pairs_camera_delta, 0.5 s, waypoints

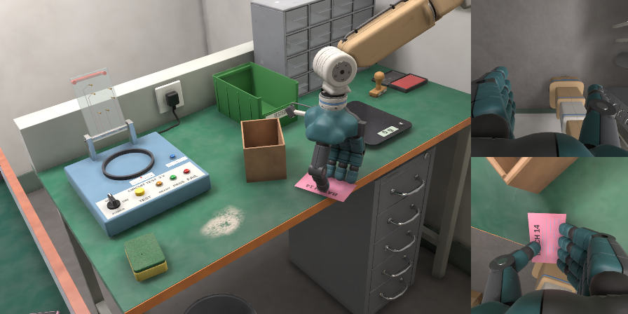R 223 44 1099, 6 88 48, 58 -42 70, 35, tips 0 -32 180, 43 29 184, 14 29 184, -14 29 184, -43 29 184. L 389 310 136, 10 84 54, -57 -40 72, 156, tips 0 97 180, 43 -93 183, 14 -93 183, -14 -93 183, -43 -93 183. Camera 678, -9 -84 -54

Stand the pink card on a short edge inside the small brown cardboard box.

R: position x=-27 y=+23 z=-27 rotation rx=+1.2 ry=+7.1 rz=+4.3 grip=+1 thumb thumb_x=+0 thumb_y=+0 thumb_z=+0 index index_x=+0 index_y=+0 index_z=+0 middle middle_x=+0 middle_y=+1 middle_z=+0 ring ring_x=+0 ring_y=+1 ring_z=+0 little little_x=+0 little_y=+0 little_z=+0 | L: position x=+0 y=+0 z=+0 rotation rx=+0.0 ry=+0.0 rz=+0.1
